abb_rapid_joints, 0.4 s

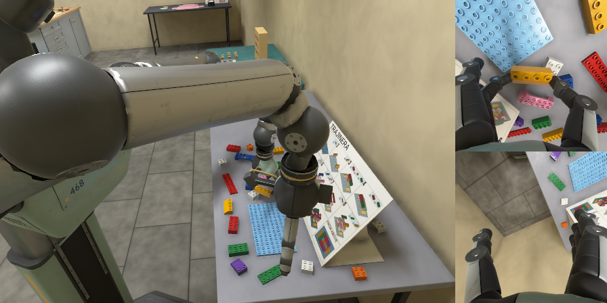R joints 123 0 -116 82 -69 37 81, 542 35 1094, 0 0 -100, 0 100 0, 126, tips 0 -75 145, 23 74 147, 0 74 147, -23 74 147. L joints 59 79 -81 108 -70 -12 100, 393 455 818, 0 0 -100, -96 27 0, 57, tips 0 38 145, 23 -79 145, 0 -36 146, -23 -87 142. Torso joints 759. Base. Camera 572 -357 1558, -30 77 -57, 94 32 -6
T_ROB_R: MoveAbsJ [123.4,-0.4,-116.3,81.7,-68.8,36.7,81.2], vmax, fine, tool0;
T_ROB_R: g_MoveTo 126.1;
T_ROB_R: Set_thumb [0.0,-75.3,145.1];
T_ROB_R: Set_index [23.0,73.6,146.7];
T_ROB_R: Set_middle [0.0,73.6,146.7];
T_ROB_R: Set_ring [-23.0,73.6,146.7];
T_ROB_L: MoveAbsJ [58.7,79.2,-81.4,107.5,-70.4,-12.3,99.9], vmax, fine, tool0;
T_ROB_L: g_MoveTo 56.7;
T_ROB_L: Set_thumb [0.0,38.1,144.7];
T_ROB_L: Set_index [23.0,-78.7,144.6];
T_ROB_L: Set_middle [0.0,-36.3,146.3];
T_ROB_L: Set_ring [-23.0,-86.8,141.5];
Set_torso [758.9];
Set_base [0.0,0.0,0.0];

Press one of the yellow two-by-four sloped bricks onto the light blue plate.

T_ROB_L: MoveAbsJ [57.5,73.4,-78.4,107.9,-73.6,-14.8,137.7], vmax, fine, tool0;
T_ROB_L: g_MoveTo 42.1;
T_ROB_L: Set_thumb [0.0,9.1,136.4];
T_ROB_L: Set_middle [0.0,7.7,129.5];
T_ROB_L: Set_ring [-23.0,-89.3,140.0];
